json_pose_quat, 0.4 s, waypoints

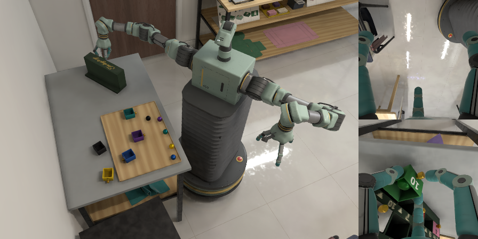R 100 -827 56, 23 0 -97, -44 89 -11, 45, tips 0 -36 147, 19 11 144, -30 18 147. L 300 426 310, 0 0 -100, 0 -100 0, 142, tips 0 82 147, 71 -41 147, -71 -41 147. Base. Camera 1170 497 1467, -52 -34 -79, -56 83 1
{"right": {"position": [0.100, -0.827, 0.056], "rotation": [0.113, -0.232, 0.966, -0.027], "gripper": 0.045, "thumb": [0.000, -0.036, 0.147], "index": [0.019, 0.011, 0.144], "middle": [-0.030, 0.018, 0.147]}, "left": {"position": [0.300, 0.426, 0.310], "rotation": [0.001, 1.000, 0.000, -0.001], "gripper": 0.142, "thumb": [0.000, 0.082, 0.147], "index": [0.071, -0.041, 0.147], "middle": [-0.071, -0.041, 0.147]}, "base": [0.000, 0.000, 0.000]}

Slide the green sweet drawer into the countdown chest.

{"right": {"position": [0.103, -0.827, 0.058], "rotation": [0.099, -0.242, 0.965, -0.032], "gripper": 0.030, "thumb": [0.000, -0.029, 0.145], "middle": [-0.022, 0.008, 0.144]}}
